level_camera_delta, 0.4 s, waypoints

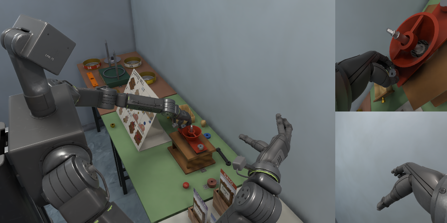R 205 438 543, -17 6 98, 90 -41 18, 81, tips 13 -10 103, 18 89 104, 3 90 105, -11 90 102, -24 88 86. L 40 920 1178, -12 96 27, -92 0 -39, 20, tips 15 -24 104, 20 -56 105, 4 -56 105, -8 -35 48, -18 -34 43. Base. Camera 1058, -3 57 82, 100 5 0

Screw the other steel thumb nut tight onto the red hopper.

R500500500 L499501501500537500484t499478492i498512497m500513495r499499499l500499500 B500500500
